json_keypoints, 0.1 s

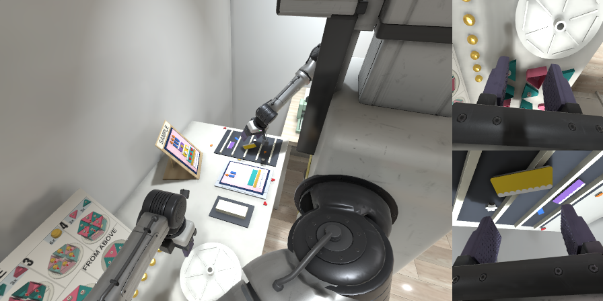R 370 -462 70, 44 -11 -89, 60 77 20, 76. L 354 193 183, 0 0 -100, -100 -6 0, 44. Base. Camera 111 383 763, 32 -67 -67, -92 -40 -4
{"right": {"points": [317.3, -449.7, 177.0, 341.0, -499.8, 60.1, 398.9, -425.1, 79.7]}, "left": {"points": [353.9, 192.8, 303.4, 321.7, 190.7, 183.5, 386.0, 194.7, 183.4]}, "base": [0.0, 0.0, 0.000]}

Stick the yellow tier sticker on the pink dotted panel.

{"right": {"points": [318.8, -449.4, 175.7, 341.7, -499.3, 58.6, 400.1, -425.0, 78.1]}, "left": {"points": [353.9, 192.7, 303.5, 321.8, 190.7, 183.5, 386.1, 194.7, 183.5]}, "base": [-0.1, 0.0, 0.000]}
